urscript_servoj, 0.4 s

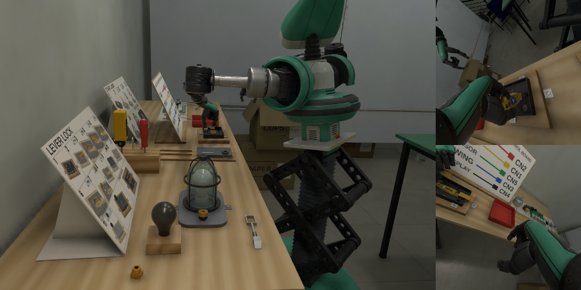R joints -33 116 35 108 102 -38 4, 539 -268 158, 1 0 -100, 87 49 1, 34, tips 15 13 125, 15 80 126, 6 44 74, -10 40 66, -21 39 59. L joints 101 45 -104 91 126 -56 -83, 511 88 77, 19 -7 -98, 36 93 0, 11, tips 16 -29 124, 16 -66 125, 7 -45 64, -10 -42 57, -22 -41 52. Torso joints 222. Base. Camera -545 1264 488, 61 -73 -31, -76 -65 4
servoj([-0.5835, 2.0200, 0.6147, 1.8807, 1.7852, -0.6608, 0.0735]) # right
rq_move(164) # right
set_thumb([0.015, 0.013, 0.125]) # right
set_index([0.015, 0.080, 0.126]) # right
set_middle([0.006, 0.044, 0.074]) # right
set_ring([-0.010, 0.040, 0.066]) # right
set_little([-0.021, 0.039, 0.059]) # right
servoj([1.7641, 0.7774, -1.8149, 1.5913, 2.2055, -0.9739, -1.4465]) # left
rq_move(225) # left
set_thumb([0.016, -0.029, 0.124]) # left
set_index([0.016, -0.066, 0.125]) # left
set_middle([0.007, -0.045, 0.064]) # left
set_ring([-0.010, -0.042, 0.057]) # left
set_little([-0.022, -0.041, 0.052]) # left
set_torso([0.222])
set_base([0.000, 0.000, 0.0000])

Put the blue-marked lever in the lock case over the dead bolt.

servoj([-0.5838, 2.0201, 0.6150, 1.8804, 1.7862, -0.6608, 0.0727]) # right
set_index([0.016, 0.081, 0.126]) # right
set_ring([-0.010, 0.040, 0.065]) # right
servoj([1.7181, 0.6008, -1.7762, 1.3773, 2.2868, -1.1861, -1.7435]) # left
rq_move(255) # left
set_thumb([0.016, -0.036, 0.122]) # left
set_index([0.016, -0.059, 0.124]) # left
set_little([-0.021, -0.040, 0.052]) # left
set_base([0.000, 0.000, 0.0001])
